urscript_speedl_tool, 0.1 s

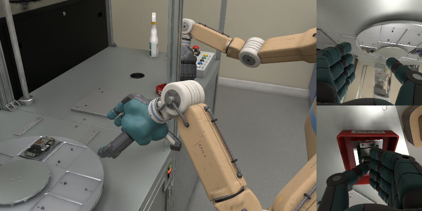R 103 604 1366, -13 97 -20, 61 -8 -79, 1, tips 0 -15 180, 43 11 183, 14 12 183, -14 11 183, -43 11 183. L -112 471 694, -63 66 40, -37 20 -91, 83, tips 0 57 181, 43 -52 183, 14 -52 183, -14 -52 183, -43 -52 183. Camera 665, 0 47 88, 100 -1 0

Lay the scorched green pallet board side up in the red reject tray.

speedl(in_tool([-0.004, -0.009, 0.012, 0.00, 0.00, 0.00]), a=5) # right
rq_move(254) # right
set_thumb([0.000, -0.016, 0.006]) # right
set_index([0.000, 0.010, 0.000]) # right
set_middle([0.000, 0.021, 0.001]) # right
set_ring([0.000, 0.010, 0.000]) # right
set_little([0.000, 0.010, 0.000]) # right
speedl(in_tool([0.000, 0.000, 0.000, 0.00, 0.00, 0.00]), a=5) # left
rq_move(120) # left
set_thumb([0.000, 0.000, 0.000]) # left
set_index([0.000, 0.000, 0.000]) # left
set_middle([0.000, 0.000, 0.000]) # left
set_ring([0.000, 0.000, 0.000]) # left
set_little([0.000, 0.000, 0.000]) # left
